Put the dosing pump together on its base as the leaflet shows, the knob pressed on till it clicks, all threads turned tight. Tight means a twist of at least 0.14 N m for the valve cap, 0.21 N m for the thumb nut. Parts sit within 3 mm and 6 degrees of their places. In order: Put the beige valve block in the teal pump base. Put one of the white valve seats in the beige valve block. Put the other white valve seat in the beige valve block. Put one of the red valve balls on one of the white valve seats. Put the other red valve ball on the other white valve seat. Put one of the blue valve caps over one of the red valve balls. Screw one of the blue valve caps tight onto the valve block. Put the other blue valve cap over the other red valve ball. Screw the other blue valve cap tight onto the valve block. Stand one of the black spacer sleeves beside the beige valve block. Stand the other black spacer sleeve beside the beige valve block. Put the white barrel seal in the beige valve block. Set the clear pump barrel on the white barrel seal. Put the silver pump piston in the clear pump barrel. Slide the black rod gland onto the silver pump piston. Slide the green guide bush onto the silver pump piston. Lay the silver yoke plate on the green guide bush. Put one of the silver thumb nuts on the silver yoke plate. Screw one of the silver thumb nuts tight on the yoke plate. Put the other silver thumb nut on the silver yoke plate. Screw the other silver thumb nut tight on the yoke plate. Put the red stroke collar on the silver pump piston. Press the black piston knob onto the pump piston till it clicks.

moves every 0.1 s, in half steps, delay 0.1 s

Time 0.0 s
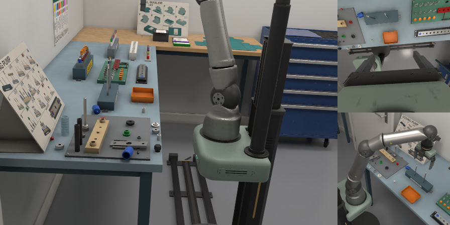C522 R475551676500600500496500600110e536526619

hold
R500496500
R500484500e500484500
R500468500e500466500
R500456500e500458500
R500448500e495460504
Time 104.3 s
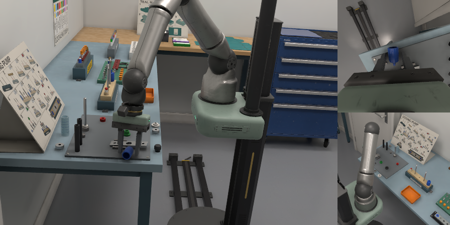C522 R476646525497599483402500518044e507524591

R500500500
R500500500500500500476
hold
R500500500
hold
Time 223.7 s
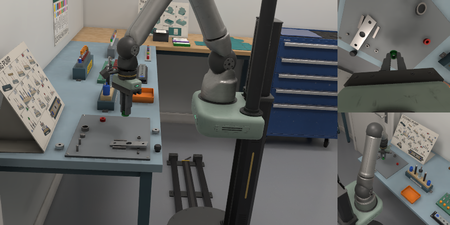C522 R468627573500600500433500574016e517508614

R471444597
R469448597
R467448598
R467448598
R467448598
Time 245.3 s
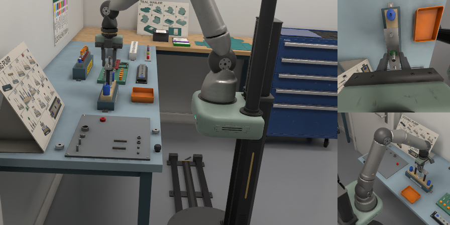C522 R443610652500600501600500504032e518505633

R496498501
R500500500
R503500497
R499498498
R496498499
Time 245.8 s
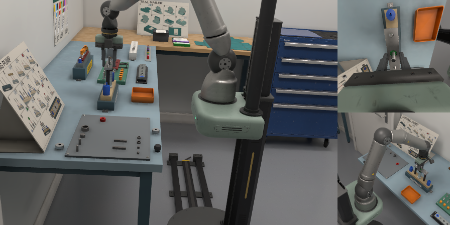C522 R443610652500600501600500504032e518505633

R500498500
R504500501
R502500499
R499498498
R498498499
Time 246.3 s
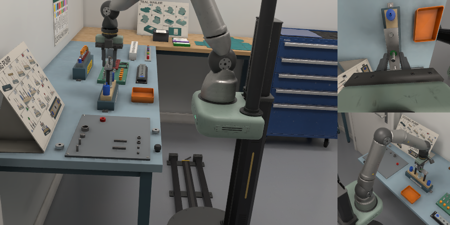C522 R443610652500600501600500504032e518505633

hold
hold
R499500498
R499504498
R499506498
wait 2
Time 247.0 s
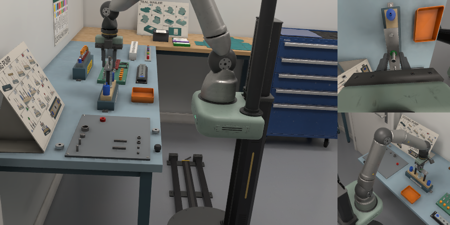C522 R442611652500600501600500504032e518505633

hold
R499502498500500500510
hold
R500500500
hold
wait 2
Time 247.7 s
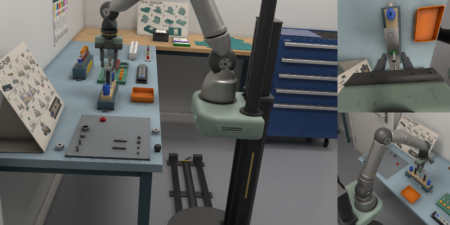C522 R442611652500600501600500504042e517505633

R500484500
R500464500
R505440494500496500500
R509424487500492500500
R520434471500484500500
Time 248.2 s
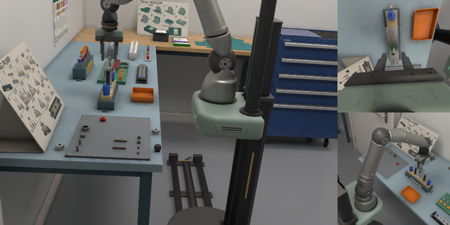C522 R443601651500600501600500506042e521503633

R532460455499474498500
R546494438499462498500
R556520422500454500500
R562536414500450500500
R563544412499448498500
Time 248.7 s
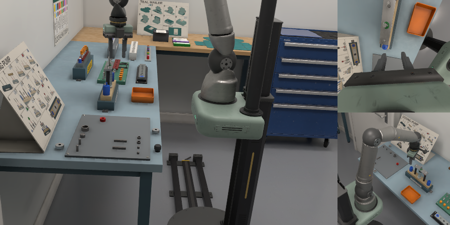C522 R455597635500600501592500538042e535499632

R564548414498448499500
R564546414498448501500
R564546414500448500500
R561546413500448500500
R561546413499450498500
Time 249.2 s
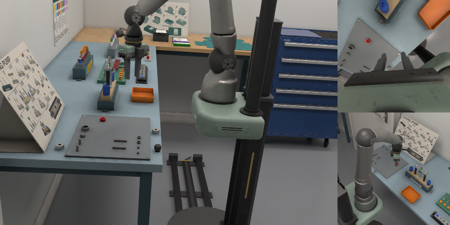C522 R472610610500600501562500578042e542497629

R564546414499450498500
R564546414498448501500
R562546414498448501500
R557550420499452498500
R551556428499458498500
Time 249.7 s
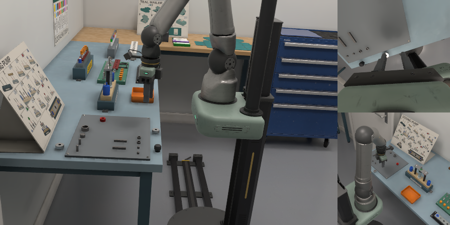C522 R489623586500600500517500599042e540498623

R538566447498470501500
R524570468498482501500
R511556486500492500500
R503538497
R500520500
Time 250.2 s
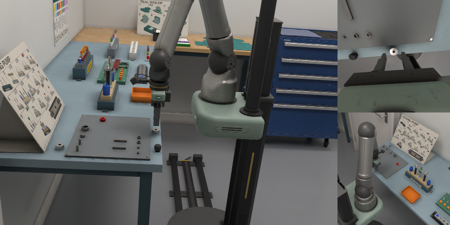C522 R497640576500600501496499600042e529503612

R500508500
R500502500
hold
hold
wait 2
R500514500
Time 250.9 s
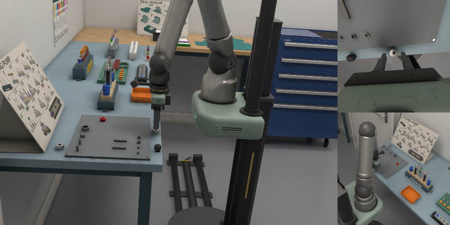C522 R497642576500600500497500600042e527505610

R498528501
R498530501500498500500
R500522500
R502512499
hold
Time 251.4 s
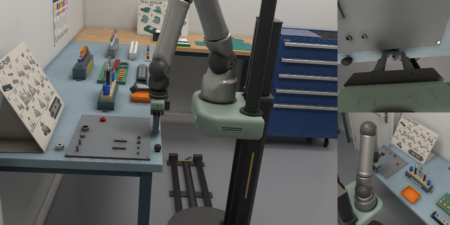C522 R497647576500600500496500600042e523508606

R500500500
R500500500500500500460
R500500500500500500460
R500500500500500500467
hold
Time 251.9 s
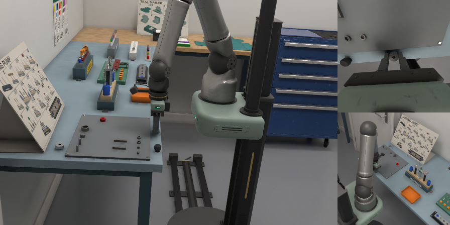C522 R497648576500600500496500600027e522508606

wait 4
R500486500
R499466502
R494444508500492500500
R486430517500482500500
R472426533499466498500
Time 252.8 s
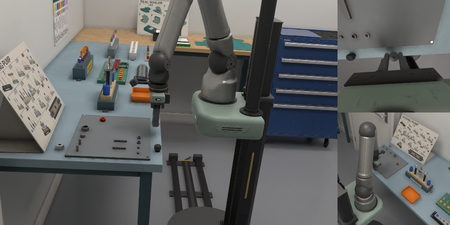C522 R496641577500600500494500600027e527504611

R462434547499450498500
R455448553500442500500
R454458556501440502500
R454462556500440500500
R454462556502440499500
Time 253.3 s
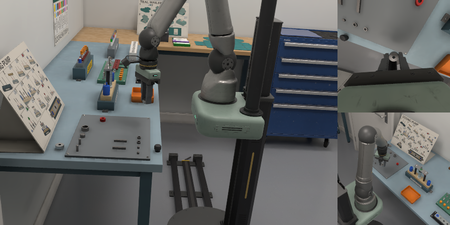C522 R485623591500600499445501584027e536499625

R454462556502440501500
R454462556501442502500
R454462556500442500500
R454462556500440500500
R454462556500440500500
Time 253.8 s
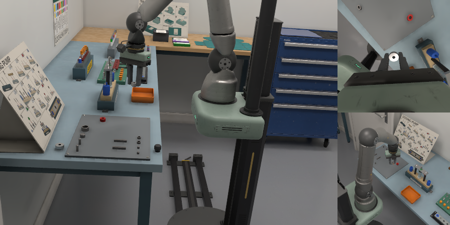C522 R472613606500600500409500541027e539498630

R454462556502440499500
R454462556502440499500
R454462556501440502500
R454462556501440502500
R456462555500440500500
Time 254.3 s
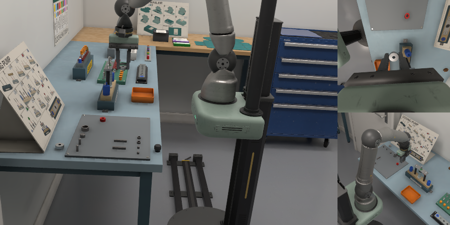C522 R461603620500600500400500490027e537498634

R454462556500440500500
R454464556500440500500
R455472553500442500500
R459484550500446500500
R468510539501458502500
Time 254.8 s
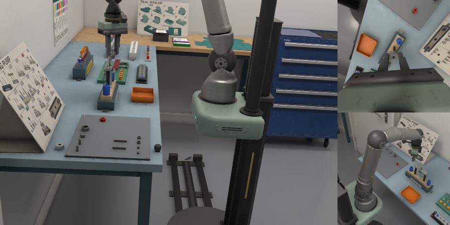C522 R447593637500600500425500434027e532500638

R478536525501470502500
R489540514500484500500
R495532506
R500518500
R500508500
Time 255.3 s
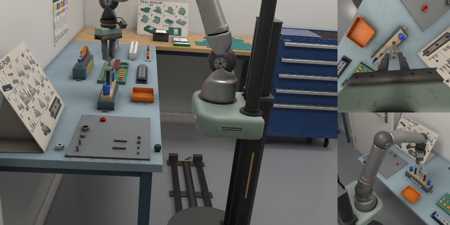C522 R443600642500600500439500421027e525502642

R500502500
hold
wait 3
R500502500
R500506500
R500510500
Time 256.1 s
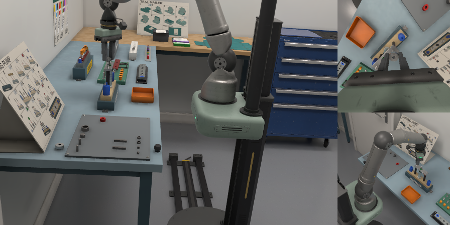C522 R443601642500600500439500421027e524503642

R502508499
R502508501
R501508502
R500508500
R500508500
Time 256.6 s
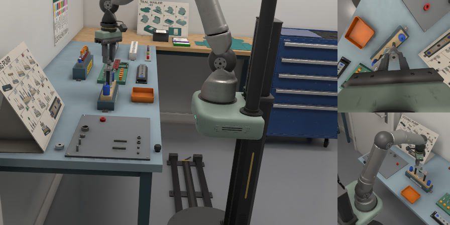C522 R443603643500600500439500421027e523503642

R500508500
R500508500
R500508500
R500508500
R500506500
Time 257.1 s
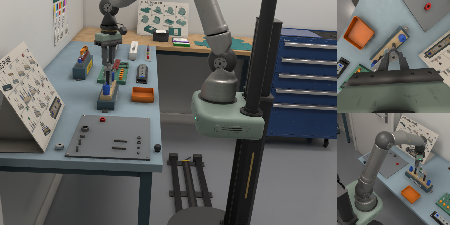C522 R443606642500600500439500421027e522503642

hold
R500500500
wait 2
R500500500500548500500
R499500498500598500500
R499500498500614500500
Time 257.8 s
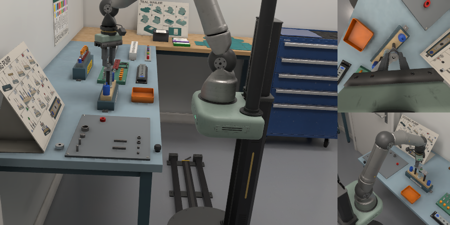C522 R443607642500600500427500431027e522504642

R499500498500616500500
R498502499500616500500
R498502499500616500500
R498502499500616500500
R498502499500616500500
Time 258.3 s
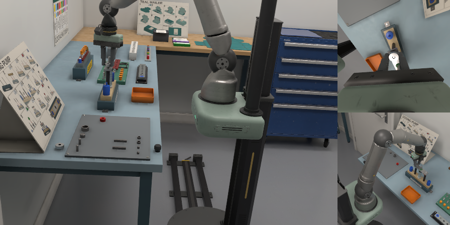C522 R443607642500600500406500534027e521503638

R498502501500616500500
R498502501500616500500
R498502501500616500500
R499502498500616500500
R500502500500616500500
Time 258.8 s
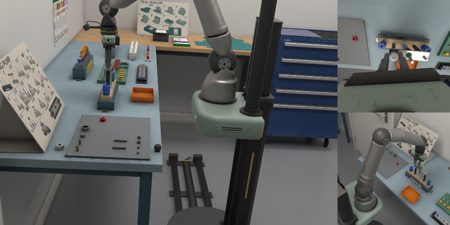C522 R443607643500600500489500599027e521504634

R500502500500616500500
R500502500500616500500
R500502500500616500500
R500502500500616500500
R500502500500616500500
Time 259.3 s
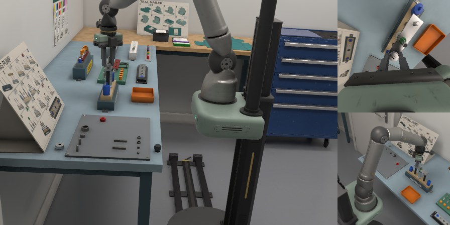C522 R443607643500600500578500563027e521504629

R500502500500616500500
R500502500500616500500e498504471
R500502500500616500500
R500502500500616500500
R500502500500616500500
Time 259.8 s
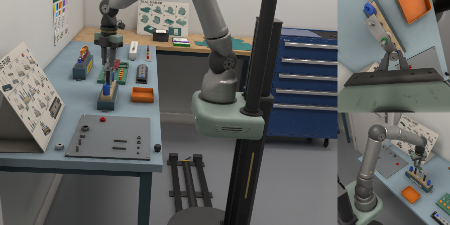C522 R443607643500600500586500448027e520505623

R500502500502608499500
R500502500500566500500
R498502501500522500500
hold
hold
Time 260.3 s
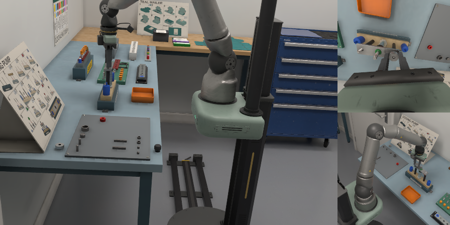C522 R443607643500600500528500404027e519506618

R500500500500500500500
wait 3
R500500500500500500510
R500500500500500500509
hold
hold
R500500500500496500500
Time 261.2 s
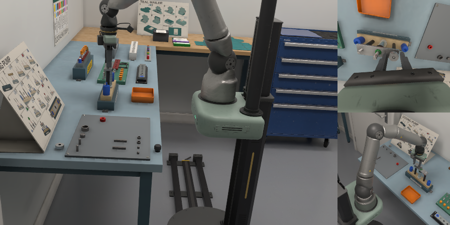C522 R443607643500600500528500404036e519506618

R498502501500460500500
R498502499500414500500
R498500501500390500500
R500500500498384501500
R500500500498384501500
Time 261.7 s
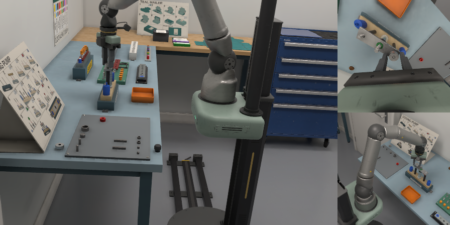C522 R443607643500600500574500432036e519505622

R500500500500384500500
R500500500500384500500
R500500500500384500500
R500500500500384500500
R499500498500384500500
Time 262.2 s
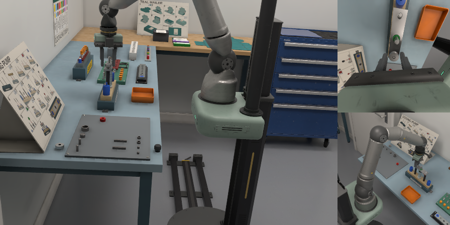C522 R443607643500600500593500537036e520504628

R500500500500384500500
R500500500500384500500
R500500500500386500500
R500500500500384500500
R500500500500384500500
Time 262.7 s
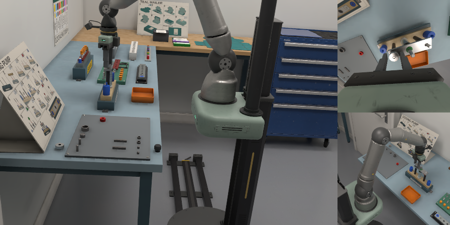C522 R443607642500600500509500600036e521504633

R500500500500384500500
R500500500500384500500
R500500500500386500500
R500500500500384500500
R500500500500384500500
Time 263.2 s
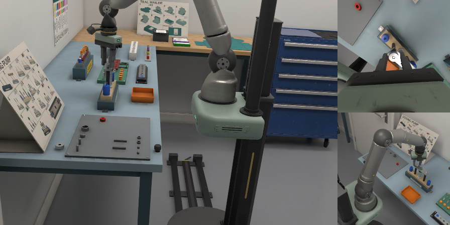C522 R443607643500600500420500561036e521504637

R500500500500384500500
R500500500500384500500
R500500500500384500500
R500500500500388500500
R501500502500424500500
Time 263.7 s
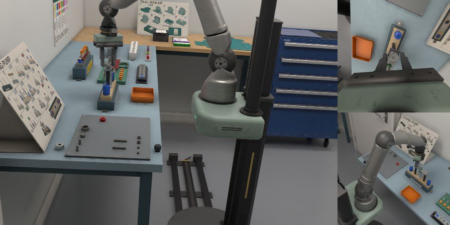C522 R443607642500600500416500446036e521504642

R500500500500474500464
R500500500500536500500
R500500500500588500500
R499500498500610500500
R499500498500616500500
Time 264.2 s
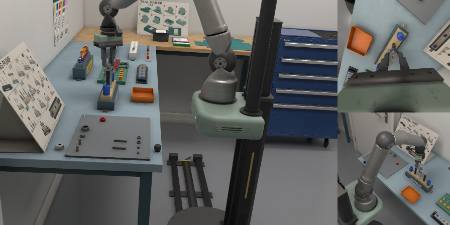C522 R443607643500600500417500445027e521504642

R499500498500616500500
R500500500500616500500
R499500498500616500500
R499500498500616500500
R499500498500616500500
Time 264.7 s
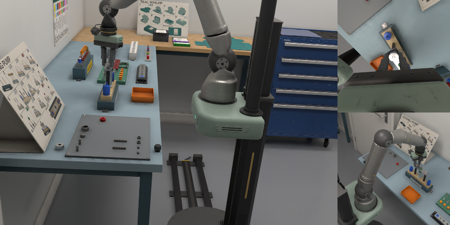C522 R443607643500600500413500550027e521504638

R498500499500616500500
R498500501500616500500e497502476
R498500501500616500500
R498500499500616500500
R498500499500616500500
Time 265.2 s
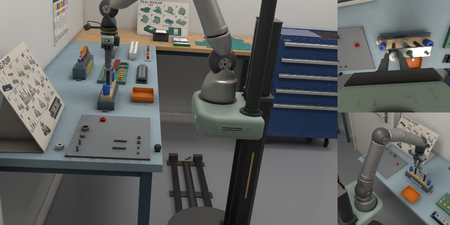C522 R443607643500600500507500600027e521504632

R498500501500616500500
R498500501500616500500
R500500500500616500500
R500500500500616500500
R500500500500616500500
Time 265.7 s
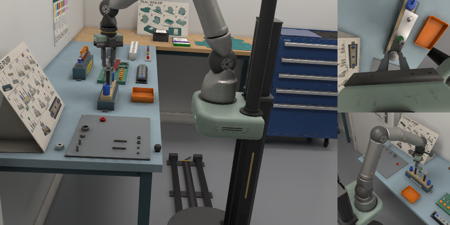C522 R443607643500600500592500538027e520504628

R500500500500616500500
R500500500500616500500
R500500500500616500500
R500500500500614500500
R500500500500612500500
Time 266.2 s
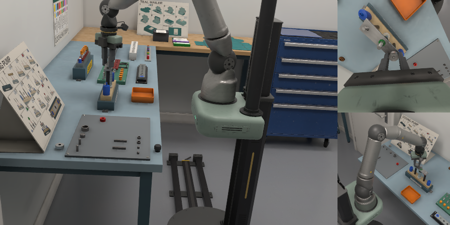C522 R443607643500600500575500434027e520505622

R500500500500576500500
R500500500500530500500
hold
hold
R500500500500450500510
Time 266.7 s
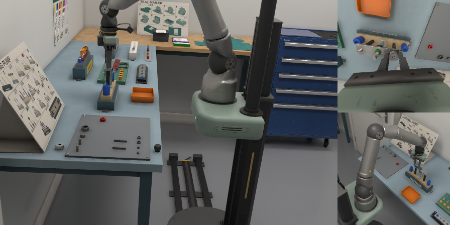C522 R443607643500600500528500404027e519506619

R500500500500400500508
R500500500500384500500
R500500500500384500500
R500500500500386500500
R500500500499386498500
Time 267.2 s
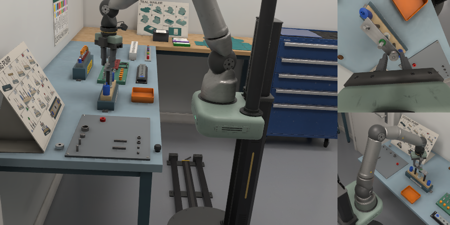C522 R443607643500600500589500455035e520505624

R500500500500384500500
R498500501500384500500
R500500500500384500500
R499500498500384500500
R500500500500384500500
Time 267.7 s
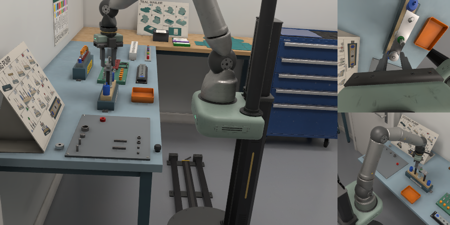C522 R443607643500600500586500550035e520504630

R500500500500384500500
R500500500500384500500
R500500500500384500500
R500500500500386500500
R500500500500386500500
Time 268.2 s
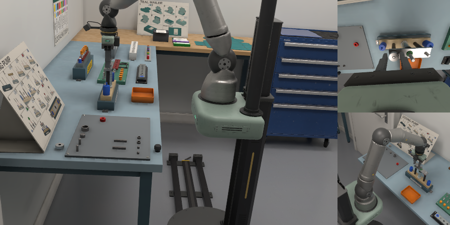C522 R443608642500600500481500598035e521504634

R500500500500384500500
R500500500500384500500
R500500500500384500500
R500500500500384500500
R500500500500384500500
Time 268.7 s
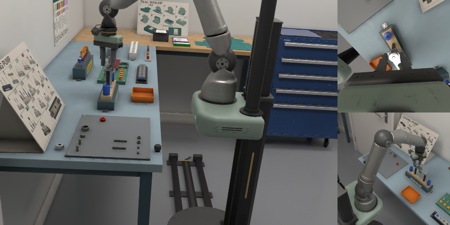C522 R443608642500600500404500527035e521504639

R500500500500384500500
R500500500500386500500
R500500500501392502500
R500500500500434500500
R500500500500486500465
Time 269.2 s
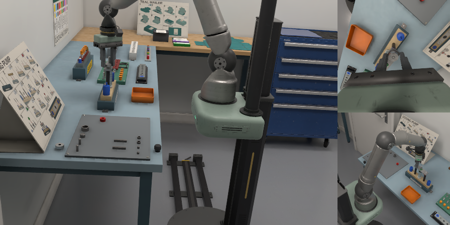C522 R443608642500600500432500427035e522504643

R500502500500546500500
R502500499500594500500
R499500498500612500500
R499500498500616500500
R499500498500618500500e499498475
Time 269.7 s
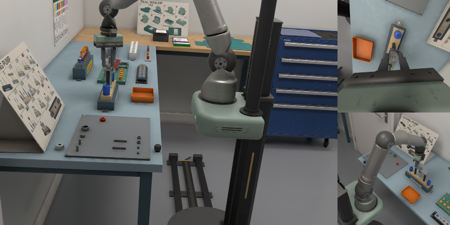C522 R443608643500600500405500468027e521504641

R499500498500618500500
R499500498500616500500
R499500498500616500500
R498500499500616500500
R498500499500616500500
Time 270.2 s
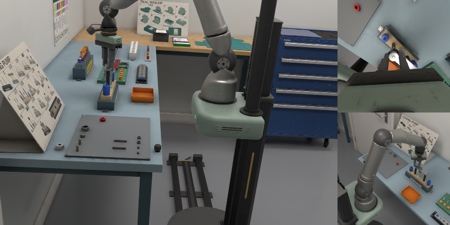C522 R443608643500600500430500571027e521504636

R498500499500616500500
R498500499500616500500
R498500499500616500500
R498500499501616502500
R498500501501616502500
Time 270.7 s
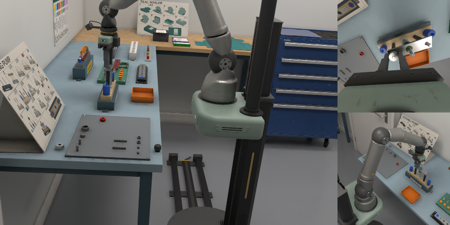C522 R443608643501600500522500597027e520504632

R498500501500616500500
R498500501500616500500
R498500501500616500500
R498500501500616500500
R498500501500616500500
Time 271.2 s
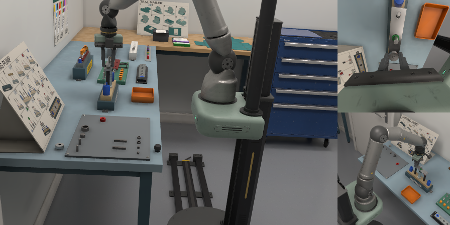C522 R443608642500600500599500512027e520504627

R500500500500616500500
R500500500500616500500
R500500500500616500500
R500500500500606500500
R500500500500566500500
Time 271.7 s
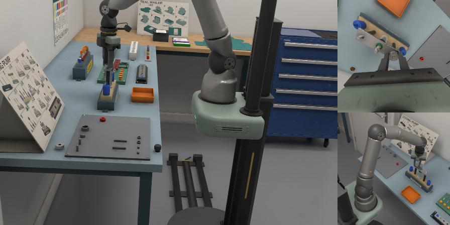C522 R443608643499600500555500416027e519505621

hold
R500500500500504500500
hold
hold
R500500500500450500510
